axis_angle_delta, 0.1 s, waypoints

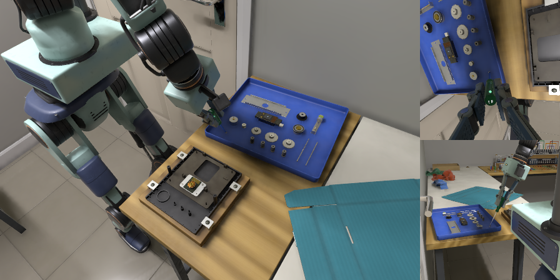R 423 60 116, 0 41 -91, 2 -91 -41, 16. Base. Camera 701 -335 585, -39 52 -75, 84 54 -6

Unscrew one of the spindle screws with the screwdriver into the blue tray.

position: 0.3 -1.1 0.5; rotation: -0.97 0.01 0.26 0.6; gripper: 0.0
base: 0.0 0.1 0.0
